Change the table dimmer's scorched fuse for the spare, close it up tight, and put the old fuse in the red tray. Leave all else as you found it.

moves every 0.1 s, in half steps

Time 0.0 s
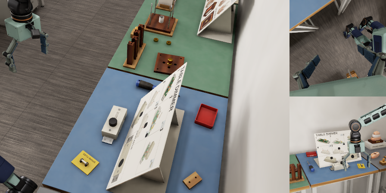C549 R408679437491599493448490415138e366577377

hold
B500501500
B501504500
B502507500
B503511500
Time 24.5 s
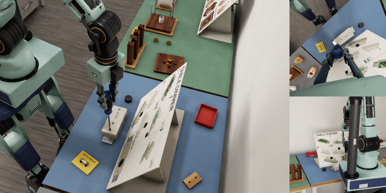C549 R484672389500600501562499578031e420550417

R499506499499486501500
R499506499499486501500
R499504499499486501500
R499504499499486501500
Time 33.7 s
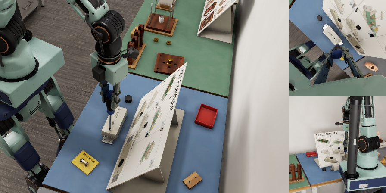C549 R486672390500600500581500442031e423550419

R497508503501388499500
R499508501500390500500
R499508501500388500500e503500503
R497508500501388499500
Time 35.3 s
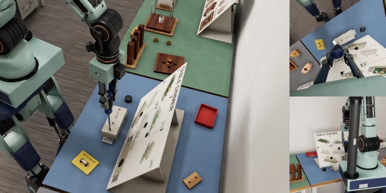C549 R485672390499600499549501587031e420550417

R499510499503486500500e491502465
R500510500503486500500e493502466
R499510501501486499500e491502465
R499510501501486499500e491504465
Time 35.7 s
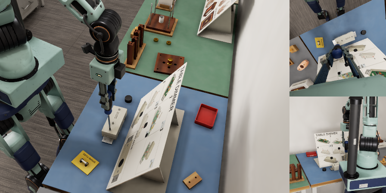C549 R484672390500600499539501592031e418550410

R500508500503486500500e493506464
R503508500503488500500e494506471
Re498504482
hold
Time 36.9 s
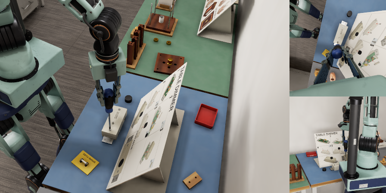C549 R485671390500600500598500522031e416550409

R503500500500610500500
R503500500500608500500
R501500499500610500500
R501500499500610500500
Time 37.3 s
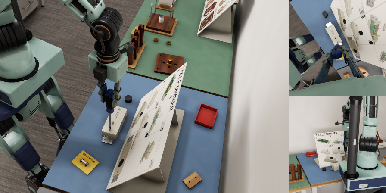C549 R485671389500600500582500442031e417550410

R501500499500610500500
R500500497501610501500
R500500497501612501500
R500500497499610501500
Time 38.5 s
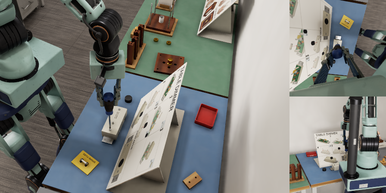C549 R485671389500600500400500498031e418550413

R496500502500610500500
R497500503500610500500
R499500501500610500500
R500500503499610501500
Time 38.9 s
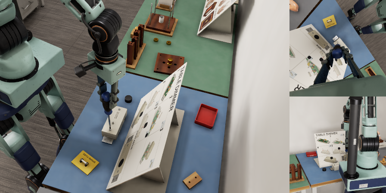C549 R484671389500600500432500573031e418549414

R499498504499610501500
R499498501500612500500
R500500503500604500500
R501500501500570500500
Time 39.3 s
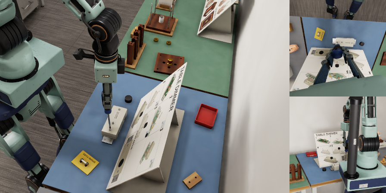C549 R484671390500600501503499600031e418549415

R501500501499534501500
R500500500500516500500
R500500500500512500500
R500500500500512500500
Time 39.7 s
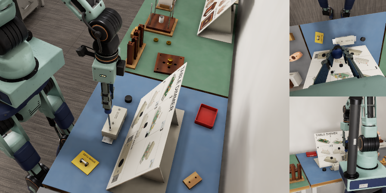C549 R484671390500600500517500599031e419549415

R499500501500514500500
R499500501500514500500
R500498500500514500500e505500515
R500500500500512500500e512500525
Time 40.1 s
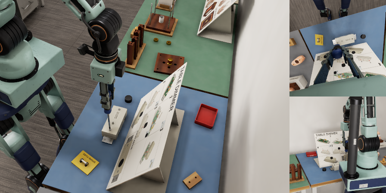C549 R484671390500600501527499596031e419549417

R501500501499512501500e514500529
R500500500497514500500e511502529
R500500500500514500500e511502529
R499500499500514500500e514504529
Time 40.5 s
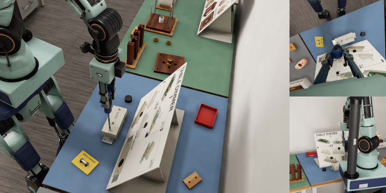C549 R484671390500600501537499593031e422550423

R501498499499512501500e513504531
R500498500499512501500e513504528
R500500500499514499500e513504528
R501500499499512499500
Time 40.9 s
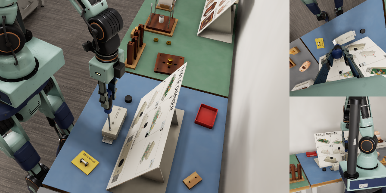C549 R484671390500600500546500589031e424550429

Re505502513
hold
R500498500
hold
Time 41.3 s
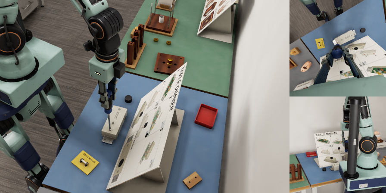C549 R484671390500600500547500588031e425551431

R499500501
R499502501
R499506501500492500500e510504512
R500512500500476500500e515506513
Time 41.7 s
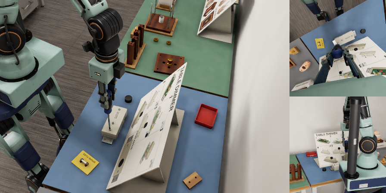C549 R484672390500600500542500591031e426551432

R500512500500452500500e508504500
R499506499501420501500
R497506497503398500500
R498506496503390500500
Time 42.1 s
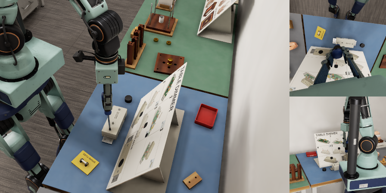C549 R484672389500600500480500598031e426551429

R500506497500390500500
R500506497500390500500
R500506497500390500500
R501506499501388501500
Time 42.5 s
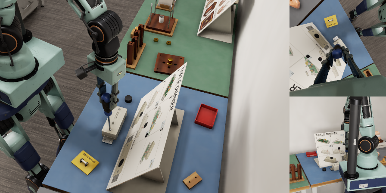C549 R484672389500600500414500552031e424550426

R501506499501388501500
R501506499501390501500
R501506499501388499500
R503506500500390500500
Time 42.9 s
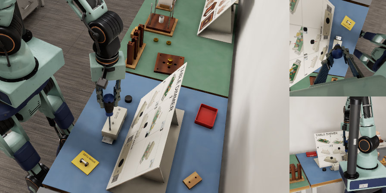C549 R485672388500600500404500471031e424550423

R503506503500388500500
R503506503500390500500
R501506501501388501500
R501508501503390500500
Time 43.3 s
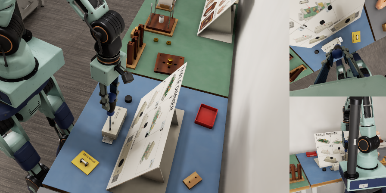C549 R486672389500600500457500410031e423550422

R500508503503388500500
R500508506500388500500
R500508506500388500500
R499508504503388500500
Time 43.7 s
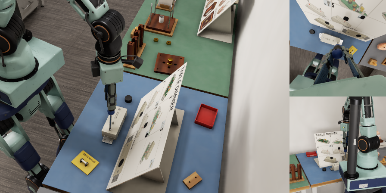C549 R486672389500600499539500408031e423550420

R497508503503388500500
R497508503501390499500
R497508503500390500500
R497508503501390501500
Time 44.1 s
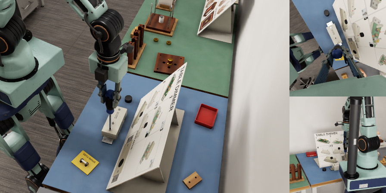C549 R485672390500600500595500467031e422550419

R496508502501388501500
R496508502501390499500e500500503
R494508500501388499500
R496508502500388500500
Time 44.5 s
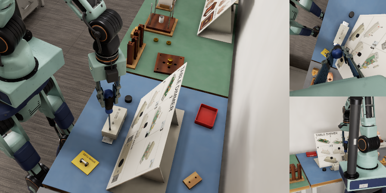C549 R485672390500600500588500548031e421550419

R497508500501406501500
R499508499501444501500
R499508499500474500500
R499508501500486500500
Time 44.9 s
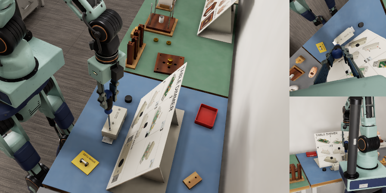C549 R484672390500600500564500577031e421549418

R499508501500486500500
R500508500501486501500
R499508499501488501500
R499508499500488500500
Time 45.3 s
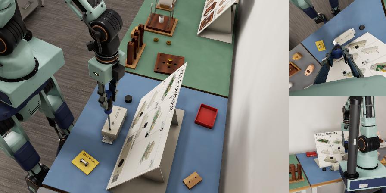C549 R484672390500600500556500583031e421550418

R497508500500486500500
R499510501501486501500e499502480
R499508501501486501500e493502469
R497510500503486500500e493502466
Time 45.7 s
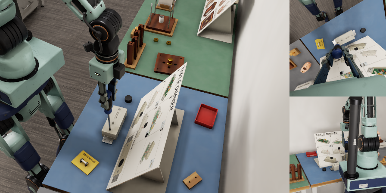C549 R484672390500600499546501589031e419550415

R497510500503486500500e494502468
R499508501501486501500e494502465
R500510500501486501500e493504464
R499508499503488500500e493506464
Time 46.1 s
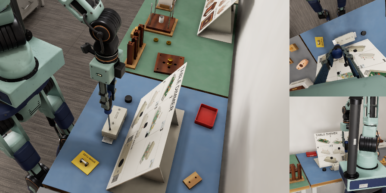C549 R484672390500600499537501593031e417550409

R500508500503490500500e491506468
Re496504478
hold
hold
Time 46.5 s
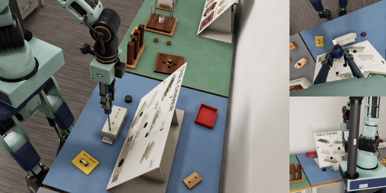C549 R484672390500600499534501594031e416550406

R500498500501516499500
R500490500501536499500
R501488501503568500500
R501494501500596500500
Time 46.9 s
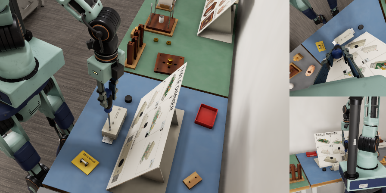C549 R484671390500600501566499575031e415550408

R503500500499608501500
R503500500499610501500
R503500500500608500500
R503500500500610500500
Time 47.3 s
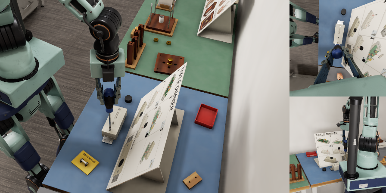C549 R485671390500600500600500501031e416550409

R503500500500612500500
R504500498499610501500
R503500497499610501500
R501500499500608500500
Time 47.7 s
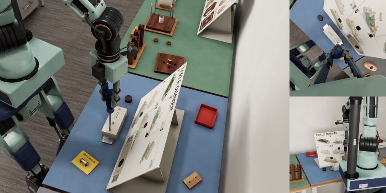C549 R486671389500600500568500427031e417550410

R501498499500610500500
R500500497500610500500
R500500497500610500500
R500500497500610500500
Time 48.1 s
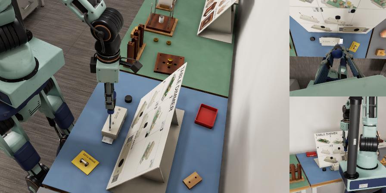C549 R486671389500600500491500400031e418550411

R500500497500610500500
R497500497500612500500
R497500497500610500500
R497500500500610500500
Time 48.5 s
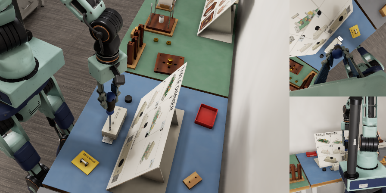C549 R485671388500600500420500440031e418550412

R497500500500608500500
R497500500500610500500
R497500500500610500500
R496498502499610501500
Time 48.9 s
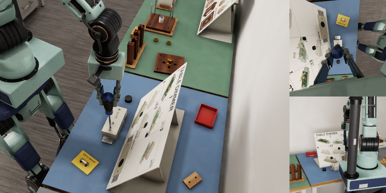C549 R485671389500600500402500519031e418550413

R497498503499610501500
R497500503500610500500
R499500501500610500500
R500500503500610500500
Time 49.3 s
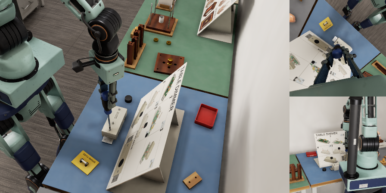C549 R484671389500600500449500586031e418549414

R502500504500610500500
R500500503500604500500
R500498503500570500500
R499498501500532500500
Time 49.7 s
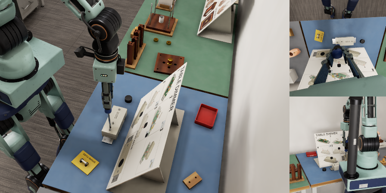C549 R484671390500600500509500600031e418549415

R500500500499516501500
R500500500499512501500
R500500500500512500500
R500500500500514500500
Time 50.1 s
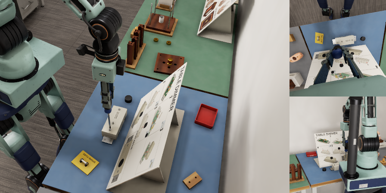C549 R484671390500600500519500598031e418549415

R500502500500514500500
R500500500500512500500e508500515
R500500500500512500500e511500526
R500500503500512500500e513500528
